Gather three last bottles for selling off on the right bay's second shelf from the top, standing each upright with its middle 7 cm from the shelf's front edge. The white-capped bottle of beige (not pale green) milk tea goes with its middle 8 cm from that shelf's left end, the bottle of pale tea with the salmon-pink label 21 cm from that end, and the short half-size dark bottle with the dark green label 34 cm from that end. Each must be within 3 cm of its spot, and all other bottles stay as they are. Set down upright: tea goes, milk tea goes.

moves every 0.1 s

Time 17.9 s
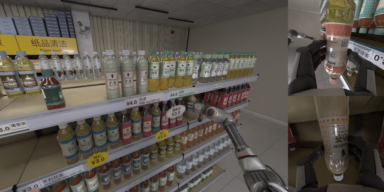C520 R591589453478516596402500478062t500461645i523539647m500540646r477541646e613613321 L418625307564516575424500565049t500536645i523470646m500469646r477468646e366610181

Rt500486500i500512500m500511500r500510500
R501500498t500492500
R503499488t500497500
R506498475
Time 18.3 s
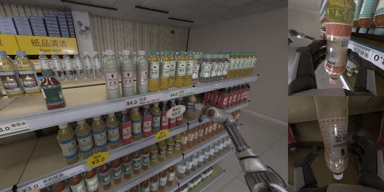C521 R592589450478517596402500478085t500448645i523551647m500550647r477551646e614613319 L418625307564516575424500565049t500536645i523470646m500469646r477468646e367610181

R509497463
R510498456 Lr500513498
R512494454501499502500
R513488456501498504500
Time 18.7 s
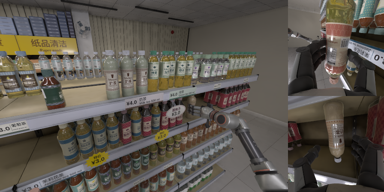C520 R596588433478516596403499478085t500448645i523551647m500550646r477551646e620619305 L418625307564516575424500565049t500536645i523470646m500469646r477468646e366610181

R513475463501495507500
R510463468501492510500
R504456471500489509500
R497455472499487508500
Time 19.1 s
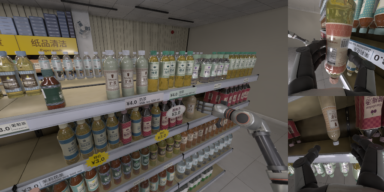C520 R600573418466512593406488467085t500448645i523551647m500550646r477551646e624618299 L418625307564516575424500565049t500536645i523470646m500469646r477468646e366610181

R490455472499485507500
R484456473499484505500
R480458474499483505500
R476460475499482505500
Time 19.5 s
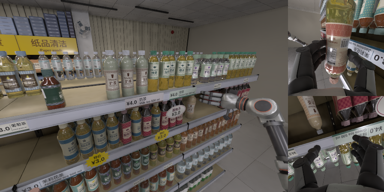C520 R593555406445510583418479448085t500448645i523551647m500551646r477551646e628611302 L418625307564516575424500565049t500536645i523470646m500469646r477468646e367610181

R473462475500482505500
R470464476501482505500
R466467476501482505500
R464470477501483505500
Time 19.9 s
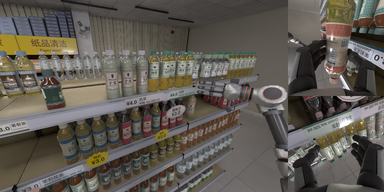C520 R579539395424506565436474428085t500448645i523551647m500551646r477551646e629603308 L418625307564516575424500565049t500536645i523470646m500469646r477468646e366610181

R462472478502483505500
R460475478502483505500
R458479479502484504500
R456481479502485504500
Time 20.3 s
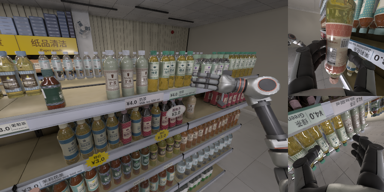C520 R561528384411499545457472414085t500448645i523551647m500551646r477551646e629597315 L418625307564516575424500565049t500536645i523470646m500469646r477468646e366610181

R455483479503486503500
R454485480503487502500
R454488481502489502500e494487515
R453491481502490501500e493486516
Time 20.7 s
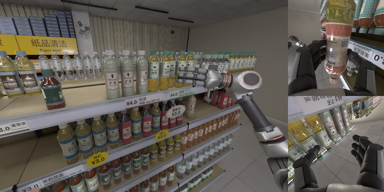C520 R540521375404495527475473407085t500448645i523551647m500551646r477551646e627591321 L418625307564516575424500565049t500536645i523470646m500469646r477468646e366610181

R452493480502491499500e494481516
R452494481502492498500
R451496481502494497500
R451499481502495496500e485480521
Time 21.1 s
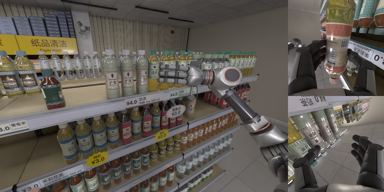C520 R518519367401498515486476404085t500448645i523551647m500551646r477551646e624581328 L418624307564516575424500565049t500536645i523470646m500469646r477468646e366610181

R451501481502497494500e477484526
R450502482502499493500
R449504483501500492500
R449506482501501491500
